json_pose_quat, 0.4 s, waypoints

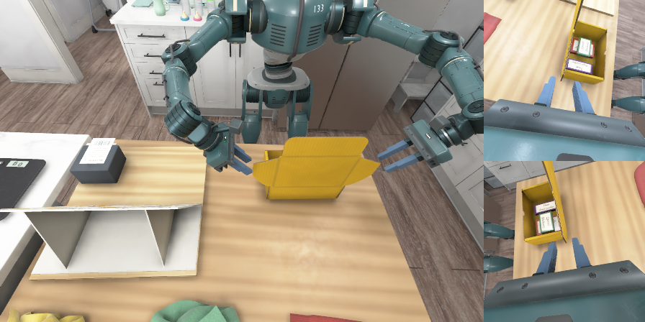R 609 -189 187, 0 66 -75, 100 0 -1, 30. L 606 191 188, 2 -67 -74, -100 -2 -1, 34. Base. Camera 987 -218 660, -64 3 -77, 2 100 2
{"right": {"position": [0.609, -0.189, 0.187], "rotation": [0.252, -0.663, -0.659, -0.249], "gripper": 0.030}, "left": {"position": [0.606, 0.191, 0.188], "rotation": [0.250, 0.664, -0.656, 0.259], "gripper": 0.034}, "base": [0.000, 0.000, 0.000]}

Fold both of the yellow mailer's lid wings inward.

{"right": {"position": [0.611, -0.165, 0.159], "rotation": [0.251, -0.666, -0.657, -0.250], "gripper": 0.024}, "left": {"position": [0.611, 0.165, 0.161], "rotation": [0.256, 0.646, -0.674, 0.252], "gripper": 0.024}}
